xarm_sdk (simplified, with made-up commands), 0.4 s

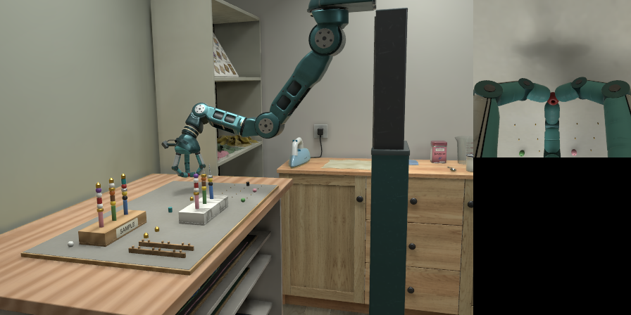R 581 31 70, 1 0 -100, -53 -85 0, 10, tips 0 -12 135, 12 7 135, -12 7 135. Base. Camera -104 1545 405, 31 -94 -16, -95 -31 -3
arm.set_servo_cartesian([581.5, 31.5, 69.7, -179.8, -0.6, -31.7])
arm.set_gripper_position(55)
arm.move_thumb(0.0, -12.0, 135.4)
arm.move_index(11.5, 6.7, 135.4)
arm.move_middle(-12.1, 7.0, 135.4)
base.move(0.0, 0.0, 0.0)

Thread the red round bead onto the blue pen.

arm.set_servo_cartesian([523.1, 101.7, 115.7, -180.0, -0.3, -31.7])
arm.set_gripper_position(0)
arm.move_thumb(0.0, -8.4, 133.1)
arm.move_index(6.2, 3.0, 131.5)
arm.move_middle(-5.8, 3.4, 131.2)
